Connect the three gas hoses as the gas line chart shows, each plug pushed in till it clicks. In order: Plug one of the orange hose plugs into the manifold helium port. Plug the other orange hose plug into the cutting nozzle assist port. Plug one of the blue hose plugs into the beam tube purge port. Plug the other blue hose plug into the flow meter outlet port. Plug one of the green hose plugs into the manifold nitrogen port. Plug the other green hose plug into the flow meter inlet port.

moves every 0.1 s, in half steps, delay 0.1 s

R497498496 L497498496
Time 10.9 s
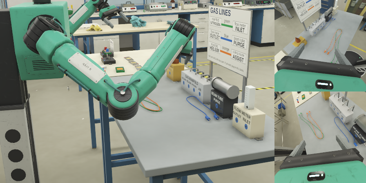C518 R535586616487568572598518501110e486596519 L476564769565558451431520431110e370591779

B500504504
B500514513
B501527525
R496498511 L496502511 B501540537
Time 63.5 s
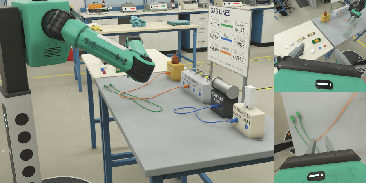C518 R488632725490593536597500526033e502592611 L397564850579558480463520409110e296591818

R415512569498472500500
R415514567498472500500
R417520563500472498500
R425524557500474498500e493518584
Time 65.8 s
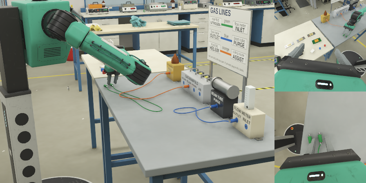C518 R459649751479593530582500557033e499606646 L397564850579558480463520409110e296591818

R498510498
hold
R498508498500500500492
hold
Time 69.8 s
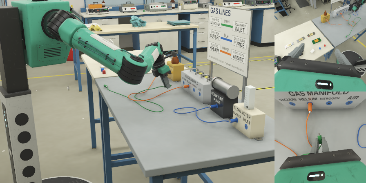C518 R539638687532593515541501409012e494588589 L397564850579558480463520409110e296591818

R556528485500526498500
R544526496500514500500
R524516500
R508504500
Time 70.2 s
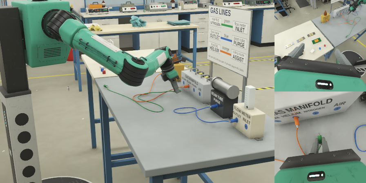C518 R549644684534593510526501403012e495590593 L397564850579558480463520409110e296591818

R498498500500500498500
hold
hold
hold
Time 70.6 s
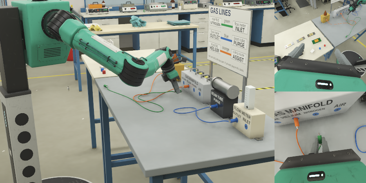C518 R550644685535593509526500403013e495591593 L397564850579558480463520409110e296591818

hold
R522500502
R544500508
R552498512
R548498512500500500500
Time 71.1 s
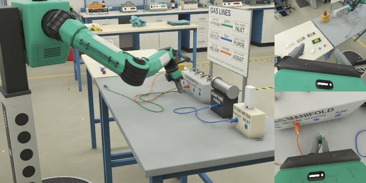C518 R556645686535593509526500403013e496591596 L397564850579558480463520409110e296591818

R540498508
R528498506
R522496504
R520498502
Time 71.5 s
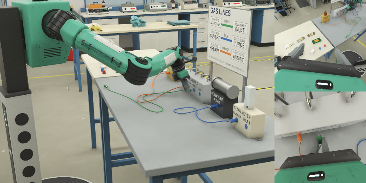C518 R563645688534593509526500403013e498592601 L397564850579558480463520409110e296591818

R520498504
R520498504
R524498504
R528500504
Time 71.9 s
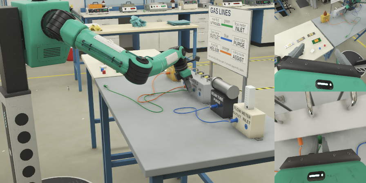C518 R566644689533594509526500403012e500592604 L397564850579558480463520409110e296591818

R526500504
hold
R508500498
R498500496
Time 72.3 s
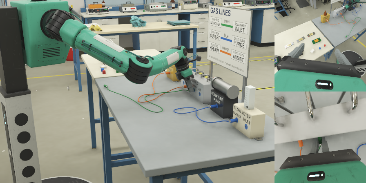C518 R567644689533594509526500403012e500592606 L397564850579558480463520409110e296591819

R496500496
hold
hold
hold
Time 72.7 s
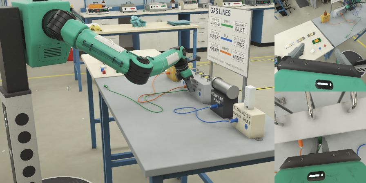C518 R567644689535593509526500403012e500592605 L397564850579558480463520409110e296591818

R498498498500500500521
hold
R498498498
hold
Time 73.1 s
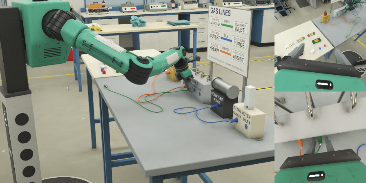C518 R567645689535593509526500403033e500592604 L397564850579558480463520409110e296591818

R496496496
R484486494
R468472492
R446460495500492500500
R428456503500482500500
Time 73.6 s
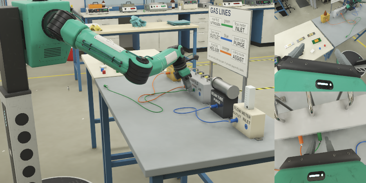C518 R565643689535593509526500403033e499591602 L397564850579558480463520409110e296591818

R422462511500472498500
R422472517500464498500
R422480525500462500500
R424484529502462500500
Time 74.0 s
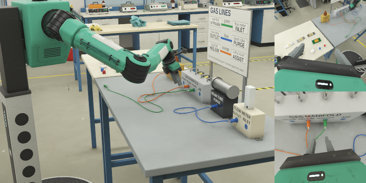C518 R551635690534593514539500408033e497588595 L397564850579558480463520409110e296591818

R424488531502462500500
R422490531502462498500
R422492533502462498500
R422494535502462500500
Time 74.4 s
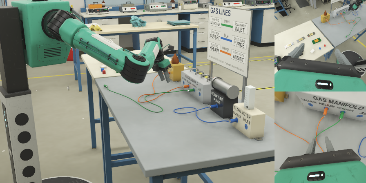C518 R533631697529592525566500425033e496588593 L397564850579558480463520409110e296591818

R424496537502462500500
R424496537502462500500e506504516
R422498537502460500500
R424498537502462498500
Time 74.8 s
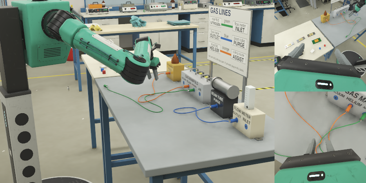C518 R517631705521592533584500446033e497589595 L397564850579558480463520409110e296591818

R424500537502462498500
R424500537502462500500
R426502537502462500500
R424502539502462500500
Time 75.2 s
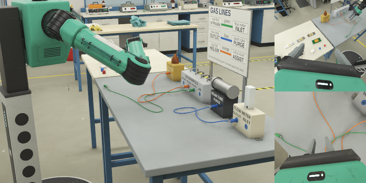C518 R503631713514591538595500468033e498592600 L397564850579558480463520409110e296591818

R426502537502462500500
R424504537502462500500
R424506537502462500500
R424506537502462502500
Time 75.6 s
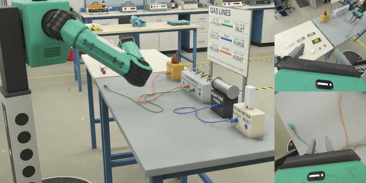C518 R486631722501591542600500498033e499596608 L397564850579558480463520409110e296591818

R426508537504462502500
R428510537504462500500e505514554
R428514537502462500500
R430514537502462500500
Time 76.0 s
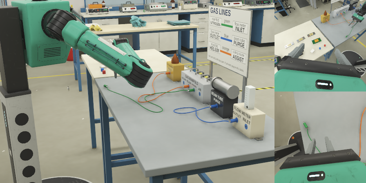C518 R470634731489590542597500526033e500600619 L397564850579558480463520409110e296591818

R432522535502464502500
R440528533502466502500
R456532528502474502500
R474532520502484500500
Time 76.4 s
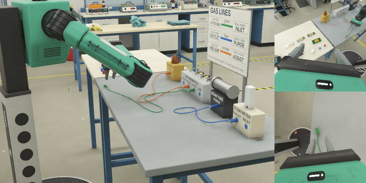C518 R456638739477589539586500550033e500604631 L397564850579558480463520409110e296591818

R488522508
R496506500
hold
hold
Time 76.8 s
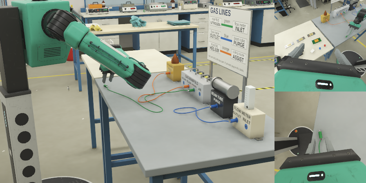C518 R453643742475589537583500556033e498606635 L397564850579558480463520409110e296591818

R494514508
R488530518
R488538516
R492532510
